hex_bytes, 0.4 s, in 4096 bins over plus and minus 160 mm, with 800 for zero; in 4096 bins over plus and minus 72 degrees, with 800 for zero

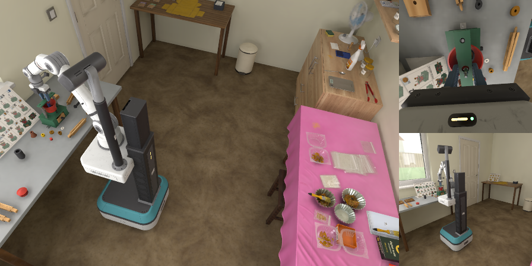R -961 1243 1280, 1 100 0, 96 -1 -28, 30. Base. Camera 1441, 6 77 64, 100 -7 0

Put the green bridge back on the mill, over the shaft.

8037FF850800800800FF0800800800
